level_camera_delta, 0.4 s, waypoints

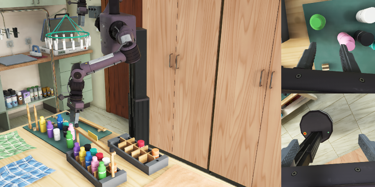R -436 261 2198, -9 99 -10, -39 6 92, 110. L -364 689 1448, -14 99 -10, -58 0 81, 43. Base. Camera 827, 0 34 94, 100 0 0

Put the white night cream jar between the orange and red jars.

R500500500500500500500 L413509529501541500500 B500500500
